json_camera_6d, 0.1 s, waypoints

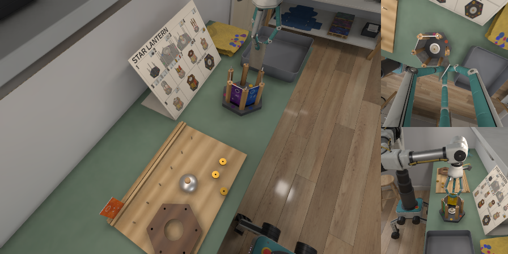R 243 -286 717, 12 55 82, 64 -68 36, 0, tips 0 -6 198, 4 3 199, -4 3 198. Base. Camera 706, -8 -52 -85
{"arm": {"position": [0.243, -0.286, 0.717], "rotation": [-0.760, -0.484, 0.435, 0.639, -0.679, 0.361], "gripper": 0.000, "thumb": [0.000, -0.006, 0.198], "index": [0.004, 0.003, 0.199], "middle": [-0.004, 0.003, 0.198]}, "base": [0.000, 0.000, 0.000]}

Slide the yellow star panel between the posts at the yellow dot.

{"arm": {"position": [0.245, -0.286, 0.719], "rotation": [-0.765, -0.481, 0.429, 0.633, -0.684, 0.362], "gripper": 0.042, "thumb": [0.000, 0.018, 0.187], "index": [-0.028, -0.016, 0.179], "middle": [0.028, -0.016, 0.180]}, "base": [0.000, 0.000, 0.000]}
